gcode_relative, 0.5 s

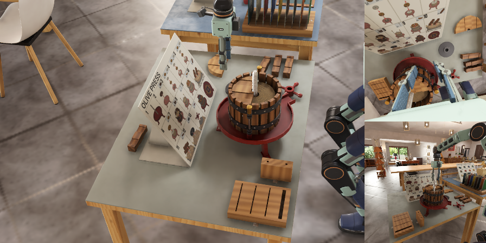R 572 205 259, 0 0 -100, -1 -100 0, 53. Base. Camera 270 1527 1274, 25 -68 -69, -96 -26 -9

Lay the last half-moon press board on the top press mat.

G91 G1 X61.4 Y-118.2 Z-48.3 A0.0 B-0.2 C-0.4 S53.2
